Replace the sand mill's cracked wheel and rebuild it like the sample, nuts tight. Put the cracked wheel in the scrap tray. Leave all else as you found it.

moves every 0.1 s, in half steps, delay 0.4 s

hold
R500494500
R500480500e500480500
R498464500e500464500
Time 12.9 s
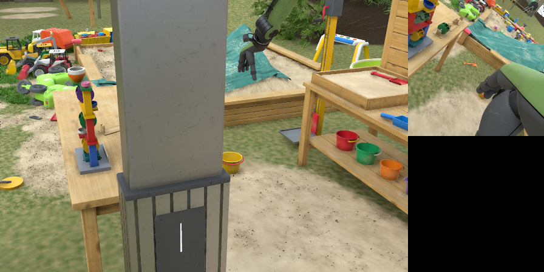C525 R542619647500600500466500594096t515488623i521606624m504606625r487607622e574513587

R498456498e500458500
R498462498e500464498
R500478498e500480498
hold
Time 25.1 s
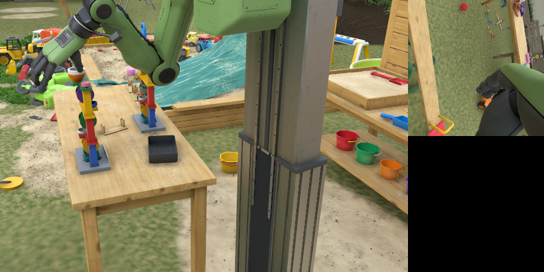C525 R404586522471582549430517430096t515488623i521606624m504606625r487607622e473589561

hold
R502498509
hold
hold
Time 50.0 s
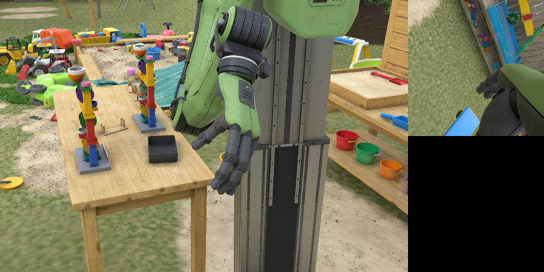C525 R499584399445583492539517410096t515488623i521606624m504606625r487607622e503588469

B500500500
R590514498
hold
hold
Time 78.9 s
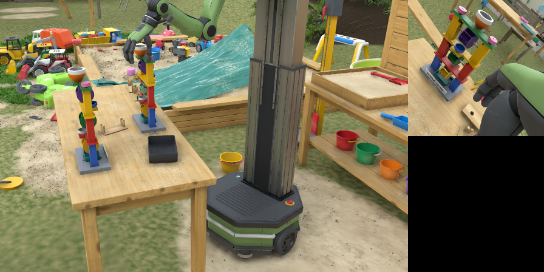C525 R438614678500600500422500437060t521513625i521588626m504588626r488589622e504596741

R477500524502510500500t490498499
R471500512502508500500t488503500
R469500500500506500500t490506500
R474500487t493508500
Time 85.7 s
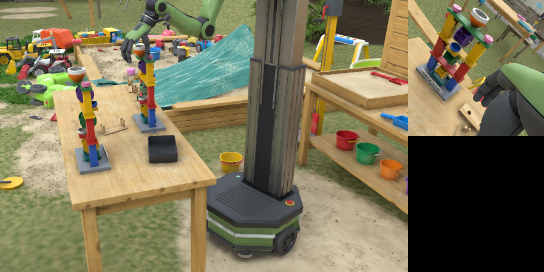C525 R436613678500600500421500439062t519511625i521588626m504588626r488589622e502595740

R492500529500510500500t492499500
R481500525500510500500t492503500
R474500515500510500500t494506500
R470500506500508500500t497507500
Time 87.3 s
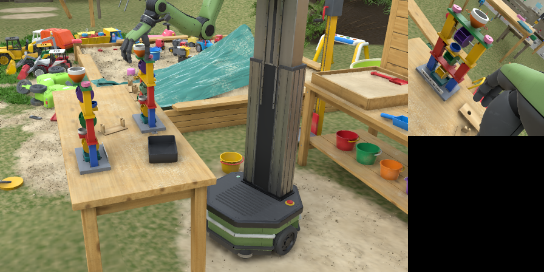C525 R436613678500600500421500439062t519511625i521588626m504588626r488589622e502595740

R492500531500510500500t492499499
R481500525500512500500t492503500
R472500515500510500500t493505500
R471500504502508500500t497506500
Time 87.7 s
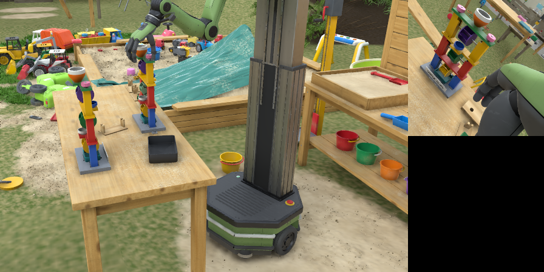C525 R439613682500600500420500440073t520500624i521588626m504588626r488589622e504597744

R475500495t500506500
R481498484500500500500t503506501
R488500477500496500500t504505501
R497500473500492500500t506503501
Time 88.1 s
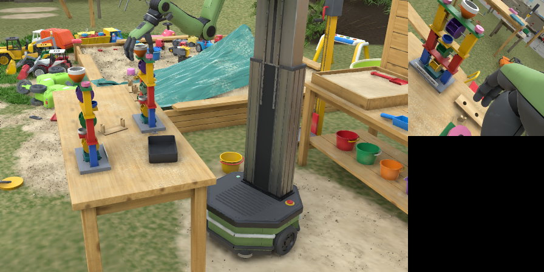C525 R434614686500600500416500446071t510502623i521588626m504588626r488589622e501596747

R508502473500490500500t506501501
R519500475500490500500t506498501
R528500485500490500500t505496500
R531500496500492500500t504494500
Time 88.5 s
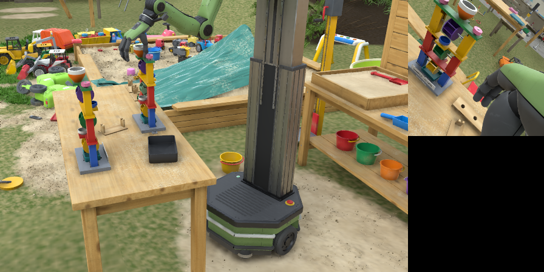C525 R432613682500600500417500444063t511509624i521588626m504588626r488589622e499595743

R529502510t501494499
R523502519t498493499
R517502528500502500500t496493499
R511500535500506500500t493494500
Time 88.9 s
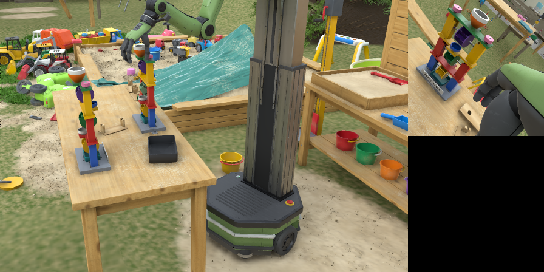C525 R436613677500600500421500438062t519510625i521588626m504588626r488589622e502595740

R504500540500510500500t492498500
R500498539500510500500t493502500
R500500529500508500500t497503500
R501500515t501504500
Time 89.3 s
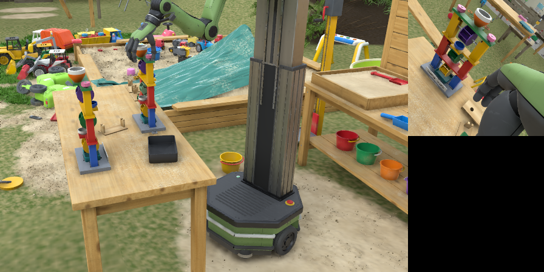C525 R439613681500600500421500439071t521502624i521588626m504588626r488589622e504597743

hold
hold
hold
hold
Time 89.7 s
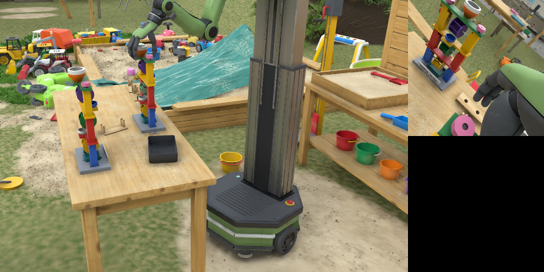C525 R439613688500600500417500445070t513503624i521588626m504588626r488589622e505598749

R500498500500500500500
R500500502
hold
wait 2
R509498498500498500500t500509500i500493500m500492500r500493500
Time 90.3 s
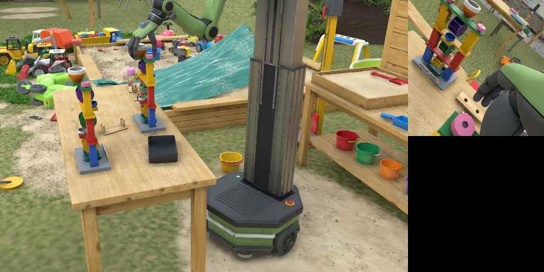C525 R440613689500600500417500445068t515505624i521588626m504588626r488589622e505598749

R517498495500496498500t500513501i500489500m500488500r500488500
R522496492500494498500t500512500i500489500m500488500r500488500
R520496494500494500500t500510500i500488500m500487500r500488500
R511498496t500509500i500488500m500487500r500488500
R504500499t500509500i500487500m500487500r500488500
Rt500510500i500494500m500494500r500494500
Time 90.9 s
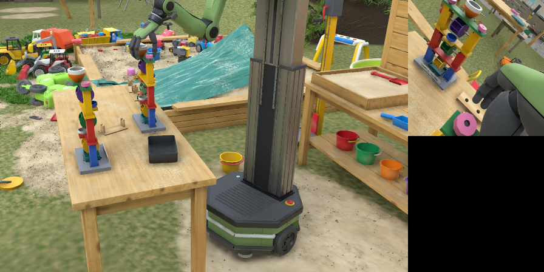C525 R442613688500600500418500443049t515515625i521579626m504579626r488580622e507599749

R500500498500500500500t500497500i500494500m500495500r500494500
Rt501504499i500497499m500499499r500494500
Rt501510497i500495498m500498498
Rt502517495i500494497m500498498
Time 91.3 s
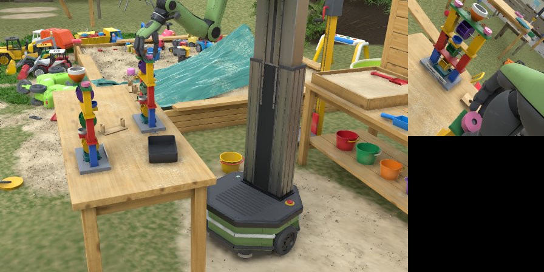C525 R444613688500600500419500441025t515524625i521565626m504563626r488565622e508599749

Rt501516496
Ri499492498m500495499r500498500
hold
Rt501512498i499493499m500495499
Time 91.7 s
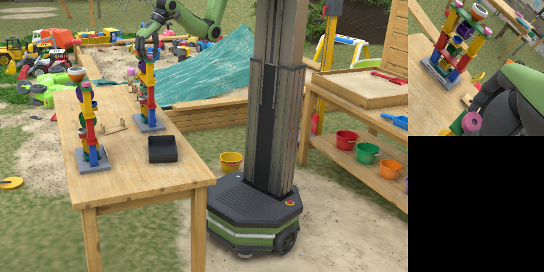C525 R444613687500600500419500441023t515524624i521563625m504562625r488559622e508599748

Rm500496499
R500498500t501514497i500493498
R500496500t501511497i500495498m501497498
R500494500
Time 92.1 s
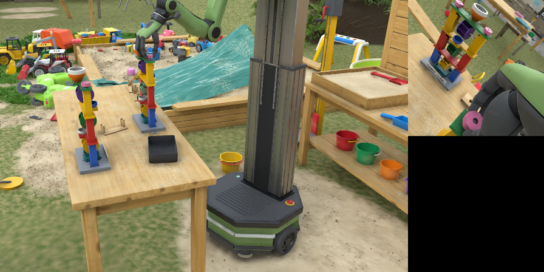C525 R444613687500600500419500441022t515525624i521563625m504562625r488557622e508599748

R500490500t501511498
R500488500m500497499
R500488500
R500488500
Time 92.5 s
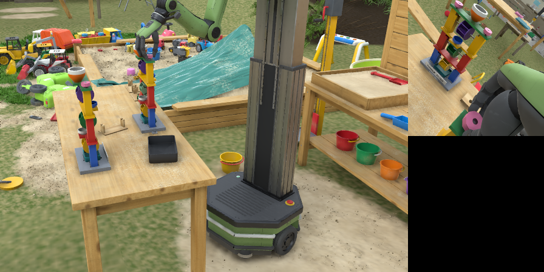C525 R444612687500600500419500441022t515525624i521563625m504562625r488557622e508599748

R500486500
R500488500
R500492500
hold
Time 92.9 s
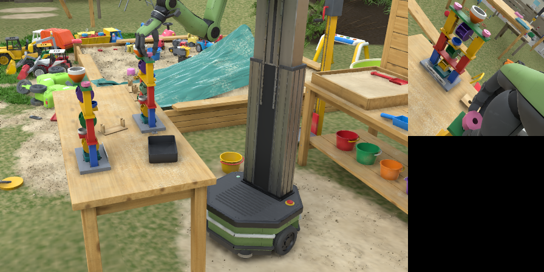C525 R444610687500600500419500441022t515525625i521563625m504562625r488557622e507598748

hold
R500498500
R493488503498506500500
R485478505496510501500
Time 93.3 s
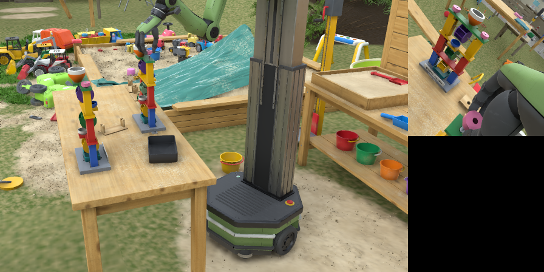C525 R444608687500600500419500441022t515525625i521563625m504563625r488557622e506598747

R476472509496514501500
R471468514496518501500
R467468522496520501500
R464472527496522501500
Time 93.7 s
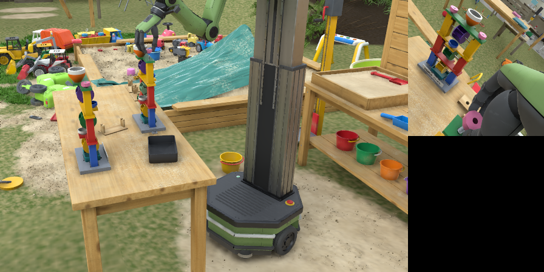C525 R443605688500600499417499444022t515525625i521563625m504563625r488557622e504598747

R461476533498526500500
R456482538498528500500
R452486543498530500500
R452494547498532498500
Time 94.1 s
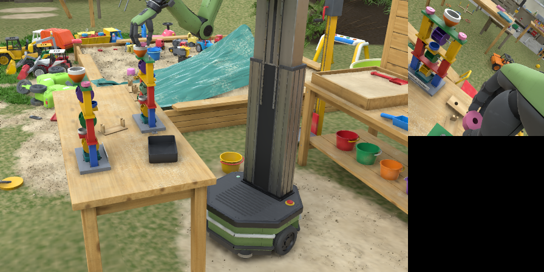C525 R436599692499600496410497456022t515525625i521563625m504563625r488557622e497595749

R451502549500534498500
R451508549500534498500
R455516550500532498500
R457522548500530498500
